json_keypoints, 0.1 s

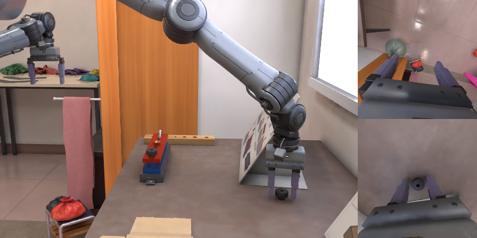R -47 -805 25, 0 0 -100, 28 96 0, 47. L 457 -76 249, 0 0 -100, 0 100 0, 94. Base. Camera -973 -480 466, 97 -5 -25, -5 -100 0
{"right": {"points": [-47.4, -804.9, 145.2, -56.8, -837.0, 25.1, -37.9, -772.2, 25.3]}, "left": {"points": [457.2, -75.5, 368.9, 457.1, -18.6, 248.9, 457.2, -132.6, 248.9]}, "base": [0.0, 0.0, 0.000]}

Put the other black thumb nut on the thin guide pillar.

{"right": {"points": [-47.4, -804.8, 145.1, -51.3, -817.7, 25.1, -43.3, -791.4, 25.1]}, "left": {"points": [456.8, -75.6, 369.0, 456.8, -18.6, 248.9, 456.8, -132.6, 249.0]}, "base": [-0.1, 0.0, 0.000]}
